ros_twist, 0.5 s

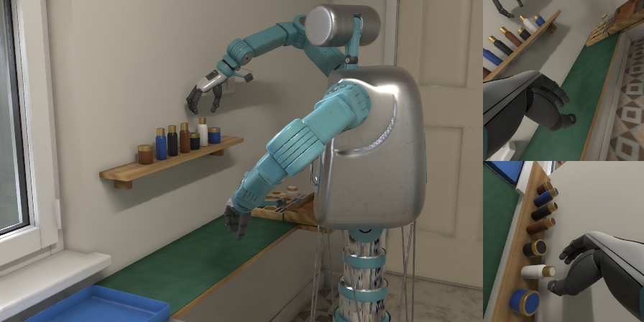R 539 -156 433, 24 -29 -93, 76 65 0, 48, tips 15 15 124, 21 78 125, 4 79 126. L 344 199 143, 15 -21 -97, -56 79 -26, 26, tips 15 -27 124, 21 -67 125, 4 -68 125. Base. Camera -33 1699 678, 23 -95 -21, -97 -23 -1

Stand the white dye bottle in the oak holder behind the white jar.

right_twist: {linear: {x: 0.007, y: 0.001, z: -0.022}, angular: {x: 0.00, y: 0.00, z: 0.00}}
right_gripper: {position: 0.041}
right_thumb: {thumb_x: 0.000, thumb_y: 0.004, thumb_z: 0.000}
right_index: {index_x: 0.000, index_y: -0.006, index_z: 0.000}
right_middle: {middle_x: 0.000, middle_y: -0.005, middle_z: 0.000}
left_twist: {linear: {x: 0.000, y: 0.000, z: 0.000}, angular: {x: 0.00, y: 0.00, z: 0.00}}
left_gripper: {position: 0.026}
left_thumb: {thumb_x: 0.000, thumb_y: 0.000, thumb_z: 0.000}
left_index: {index_x: 0.000, index_y: 0.000, index_z: 0.000}
left_middle: {middle_x: 0.000, middle_y: 0.000, middle_z: 0.000}
cmd_vel: {linear: {x: 0.000, y: 0.000}, angular: {z: 0.000}}
